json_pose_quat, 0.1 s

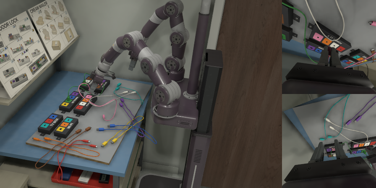R 335 -260 206, 25 -2 -97, 8 100 0, 36. L 535 -40 122, 41 14 -90, -32 95 0, 12. Base. Camera -19 1512 1074, 14 -85 -51, -98 -19 6
{"right": {"position": [0.335, -0.260, 0.206], "rotation": [0.126, 0.042, 0.991, -0.004], "gripper": 0.036}, "left": {"position": [0.535, -0.040, 0.122], "rotation": [0.218, -0.160, 0.962, 0.038], "gripper": 0.012}, "base": [0.000, 0.000, 0.000]}

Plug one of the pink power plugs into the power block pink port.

{"right": {"position": [0.335, -0.260, 0.207]}, "left": {"position": [0.542, -0.053, 0.126], "rotation": [0.253, -0.092, 0.963, 0.024], "gripper": 0.008}}
